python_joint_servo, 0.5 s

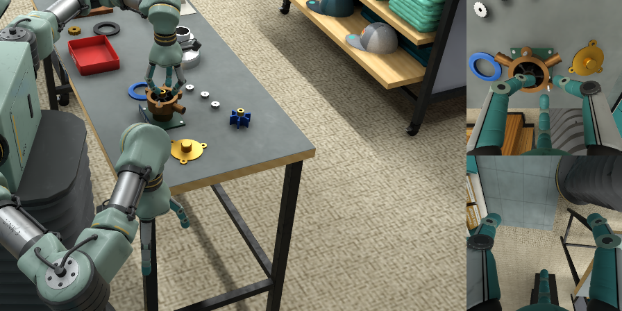R joints 91 52 -71 126 -127 133 116, 385 -235 190, 0 0 -100, 0 100 0, 142, tips 0 -82 147, 71 41 147, -71 41 147. L joints 89 74 -82 119 -127 118 -31, 390 387 131, 1 0 -100, 80 -60 1, 35, tips 0 25 147, 22 -12 147, -22 -13 147. Torso joints 330. Base. Camera 478 -1132 1162, 6 76 -64, 100 -3 5
right.servo_j([1.586, 0.907, -1.240, 2.197, -2.219, 2.328, 2.032])
right.gripper.move(0.142)
right.move_thumb(0.000, -0.082, 0.147)
right.move_index(0.071, 0.041, 0.147)
right.move_middle(-0.071, 0.041, 0.147)
left.servo_j([1.553, 1.298, -1.429, 2.081, -2.217, 2.060, -0.547])
left.gripper.move(0.035)
left.move_thumb(0.000, 0.025, 0.147)
left.move_index(0.022, -0.012, 0.147)
left.move_middle(-0.022, -0.013, 0.147)
torso.move(0.330)
base.move(0.000, 0.000, 0.000)

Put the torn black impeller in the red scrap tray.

right.servo_j([1.586, 0.906, -1.241, 2.196, -2.219, 2.328, 2.031])
left.servo_j([1.469, 1.387, -1.452, 2.080, -2.217, 1.939, -0.576])
left.gripper.move(0.020)
left.move_thumb(0.000, 0.016, 0.147)
left.move_index(0.014, -0.008, 0.147)
left.move_middle(-0.015, -0.009, 0.147)
